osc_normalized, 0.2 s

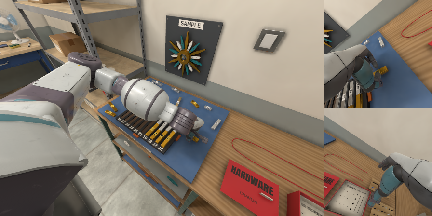R 556 -414 319, 0 0 -100, 100 0 0, 119, tips 21 -14 152, 30 130 154, 6 130 155. L 565 157 40, 0 0 -100, -100 -1 0, 9, tips 24 -37 133, 26 -79 135, 9 -54 93. Base. Head 39 44. Camera 168 51 619, 56 45 -70, 63 -78 0

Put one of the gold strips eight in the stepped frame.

[0.000, 0.000, 0.000, 0.000, 0.000, 0.000, -1.00, 0.000, 0.000, 0.000, 0.000, 0.000, 0.000, 0.000, 0.000, 0.000, -0.002, -0.004, -0.054, 0.000, 0.000, 0.000, 0.88, -0.001, -0.015, 0.000, 0.001, 0.006, 0.001, 0.000, 0.000, 0.000, 0.000, 0.000, 0.000, 0.000, 0.000]
